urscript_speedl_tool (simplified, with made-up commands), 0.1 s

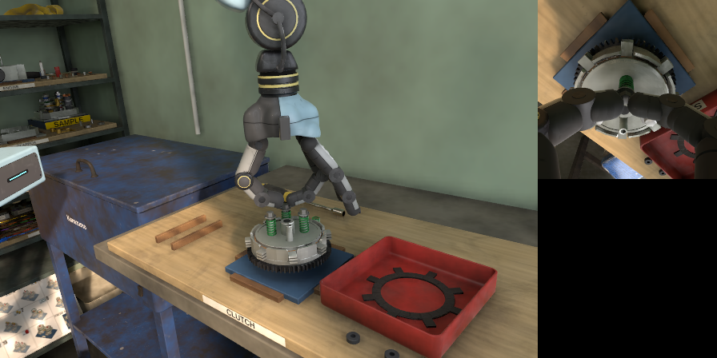R 9 255 616, 0 100 0, 100 0 6, 3, tips 0 -16 158, 30 100 174, 0 10 160, -30 101 174. Camera 371, -2 32 95, 100 7 0

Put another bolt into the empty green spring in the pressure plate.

speedl(in_tool([0.000, 0.000, 0.000, 0.00, 0.00, 0.00]), a=5)
rq_move(238)
set_thumb([0.000, -0.023, -0.001])
set_index([0.000, 0.101, -0.056])
set_middle([0.000, 0.034, -0.002])
set_ring([0.000, 0.114, -0.062])
